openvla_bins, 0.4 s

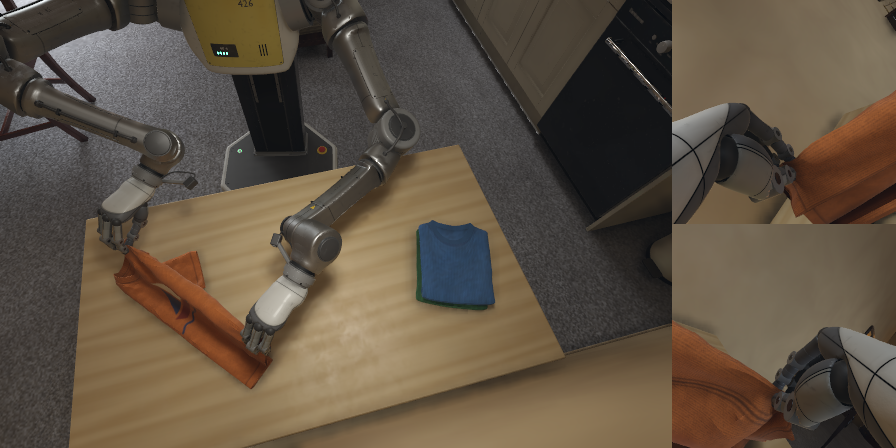R -470 45 802, -29 80 53, -44 38 -81, 0, tips 19 49 132, 26 63 136, 6 61 135, -11 56 131. L -157 232 720, -29 79 53, 44 -38 81, 0, tips 19 -52 131, 27 -63 136, 5 -60 135, -11 -55 131. Base. Camera 871, 0 -45 -89

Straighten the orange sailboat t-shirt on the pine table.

130 127 134 128 128 128 0 128 128 128 128 128 128 128 128 128 128 128 128 130 127 133 129 129 128 0 128 128 128 128 128 128 128 128 128 128 128 128 128 128 128
